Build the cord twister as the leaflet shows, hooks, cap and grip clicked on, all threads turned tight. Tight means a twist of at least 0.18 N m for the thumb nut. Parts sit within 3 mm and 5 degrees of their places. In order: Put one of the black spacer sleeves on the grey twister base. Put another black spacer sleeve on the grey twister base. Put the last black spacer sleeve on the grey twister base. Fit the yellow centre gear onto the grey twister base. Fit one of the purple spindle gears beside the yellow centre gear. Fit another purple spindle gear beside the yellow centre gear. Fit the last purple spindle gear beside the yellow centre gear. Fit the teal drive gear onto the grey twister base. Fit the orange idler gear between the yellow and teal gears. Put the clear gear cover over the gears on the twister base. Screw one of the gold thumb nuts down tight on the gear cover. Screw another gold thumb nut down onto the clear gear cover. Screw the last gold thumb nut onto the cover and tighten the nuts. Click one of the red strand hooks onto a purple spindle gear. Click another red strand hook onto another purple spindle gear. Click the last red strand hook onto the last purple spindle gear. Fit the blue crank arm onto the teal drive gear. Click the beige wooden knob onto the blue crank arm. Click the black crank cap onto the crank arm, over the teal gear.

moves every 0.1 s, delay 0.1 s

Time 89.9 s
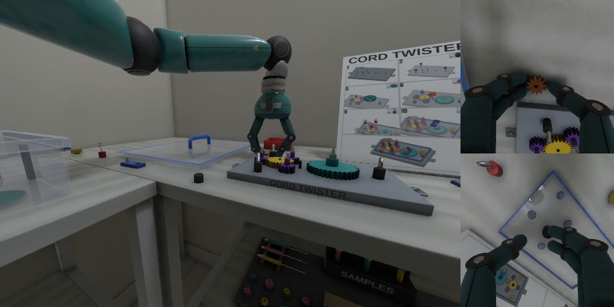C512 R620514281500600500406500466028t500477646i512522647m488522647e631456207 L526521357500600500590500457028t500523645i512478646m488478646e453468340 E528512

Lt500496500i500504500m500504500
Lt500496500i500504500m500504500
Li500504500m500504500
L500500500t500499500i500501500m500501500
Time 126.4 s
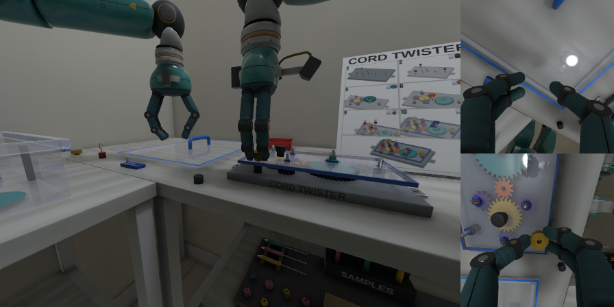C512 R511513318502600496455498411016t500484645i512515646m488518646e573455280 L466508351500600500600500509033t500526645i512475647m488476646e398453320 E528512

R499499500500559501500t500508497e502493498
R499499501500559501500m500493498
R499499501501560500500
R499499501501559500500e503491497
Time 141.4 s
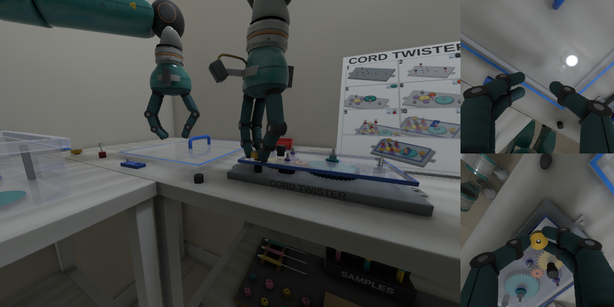C512 R510514317497600501483499599013t500484644i512514646m488515646e575446277 L466508351500600500600500509033t500526645i512475647m488476647e398453320 E528512

R499498502500534501500
R500498502500513501500
hold
R500498501
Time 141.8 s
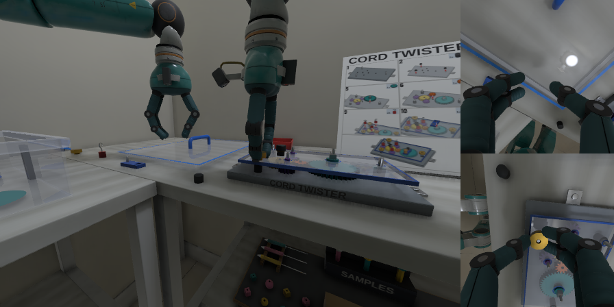C512 R510514317497600502534499594013t500484644i512514646m488515646e574443277 L466508351500600500600500509033t500526645i512475647m488476646e398453320 E528512

R500498501501502500500
R500498501501519500500
R499498502500537500500e493489498
R499498502500545500500
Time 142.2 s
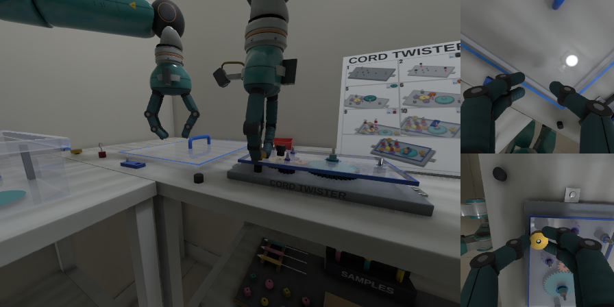C512 R510514317498600503544498590013t500484644i512514646m488515646e574442276 L466508351500600500600500509033t500526645i512475647m488476646e398453320 E528512

R499498502501544500500
R500498501501529500500
hold
hold
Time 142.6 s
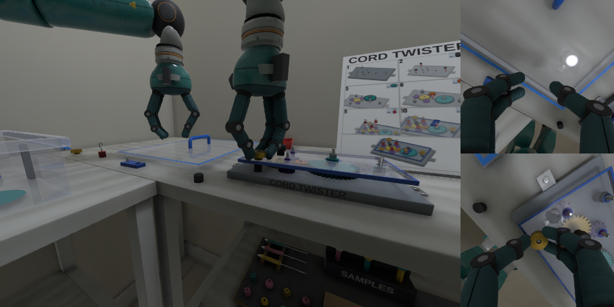C512 R510513317500600504585498552014t500484644i512514646m488515646e571438276 L466508351500600500600500509033t500526645i512475647m488476646e398453320 E528512

hold
R500498501500525500500e495492498
R500498502500546500500
R500498501500536500500
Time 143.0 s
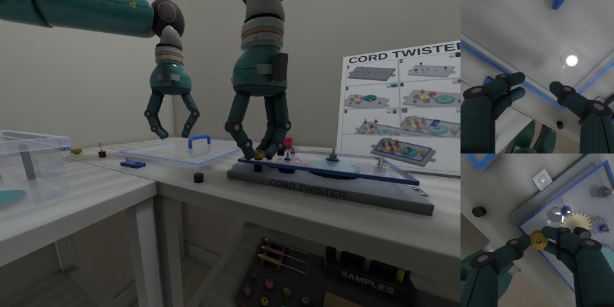C512 R510514317500600504592498540014t500484644i512514646m488515646e570437275 L466508351500600500600500509033t500526645i512475647m488476646e398453320 E528512

R500498501
hold
R500498500500502500500
hold
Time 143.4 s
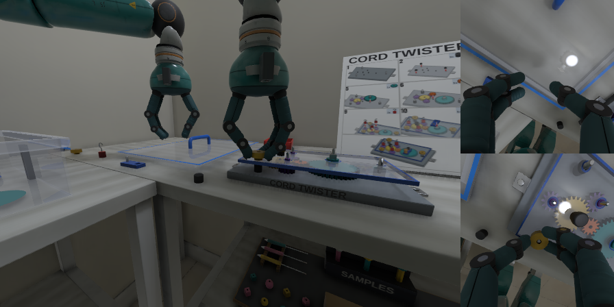C512 R510514318502600503599498510014t500484644i512514646m488516646e569436275 L466508351500600500600500509033t500526645i512475647m488476647e398453320 E528512

hold
R500497500t500521489i500485493m500481492
Rt500508497i500495498m500493498
R500496500t500499500i500501500m500501500
R500495500t500498500i500502500m500502500
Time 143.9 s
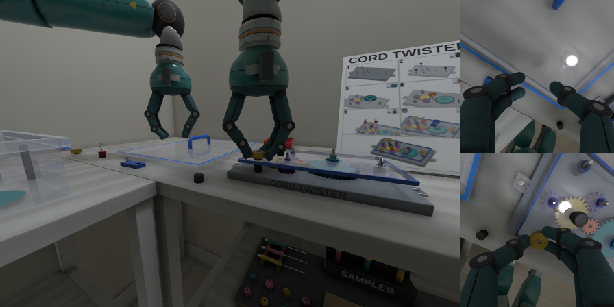C512 R510513318502600503600498509016t500483645i512515646m488517647e569436275 L466508351500600500600500509033t500526645i512475647m488476647e398453320 E528512

R500491500t500497500i500503500m500502500
R502488498500499500500t500497500i500504500m500503500
R510485494500492500500t500494500i500508500m500506499e512490492
R522484489500483500500e523489488
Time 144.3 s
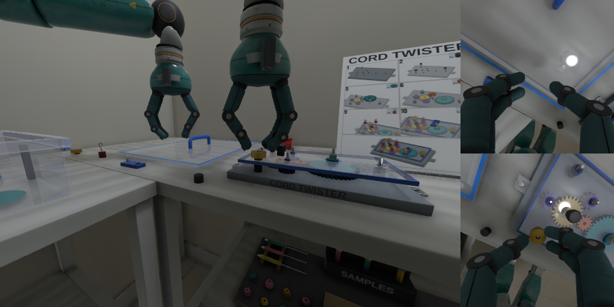C512 R511508317501600503599498513025t500478645i512519646m488521647e571433273 L466508351500600500600500509033t500526645i512475647m488476646e398453320 E528512

R537488482500474500500t500496501m500504500e540493482
R549495476500468500500i500503501e552499477
R555499473500465499500
R556499472500465499500
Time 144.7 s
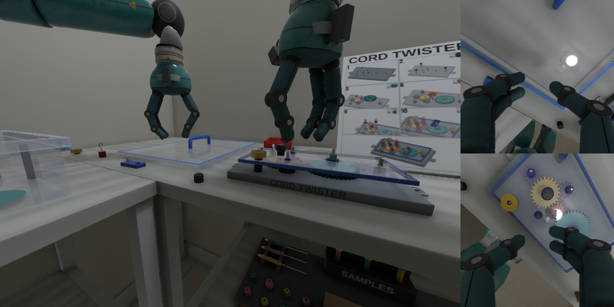C512 R530505308500600505584498554033t500474646i512525647m488525647e591432263 L466508351500600500600500509033t500526645i512475647m488476646e398453320 E528512

R556500472500465499500
R556500473500464499500e548509458
R556501472499464499500e543509454
R557501472499464499500e539511451
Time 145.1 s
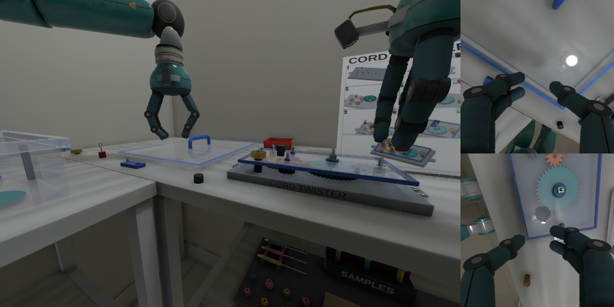C512 R551505297498600505551497586034t500474646i512525647m488525647e608435250 L466508351500600500600500509033t500526645i512475647m488476646e398453320 E528512

R557500472499465499500e534513449
R557500473500464499500e529512446
R556500472500464498500
R556500472500464498500
